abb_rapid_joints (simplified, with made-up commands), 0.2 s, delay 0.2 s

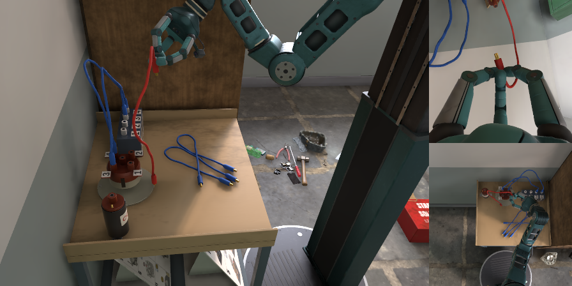R joints 33 24 115 24 -103 -88, 561 -105 369, 68 63 -39, -23 68 69, 8, tips 0 -10 152, 12 7 150, 12 -7 130. Torso joints 843. Base. Camera 659 632 705, -26 -74 -62, -96 29 5
MoveAbsJ [33.1,24.2,115.5,24.2,-102.5,-88.3], v10, fine, tool0;
g_MoveTo 8.4;
Set_thumb [0.0,-10.2,151.9];
Set_index [12.0,6.9,149.7];
Set_middle [11.7,-6.7,130.0];
Set_torso [843.1];
Set_base [0.0,0.0,0.0];

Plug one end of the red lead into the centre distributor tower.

MoveAbsJ [33.1,24.1,115.5,24.3,-102.6,-88.2], v10, fine, tool0;
g_MoveTo 7.7;
Set_thumb [0.0,10.8,138.7];
Set_index [-10.1,-5.8,133.5];
Set_middle [11.4,-6.7,130.2];
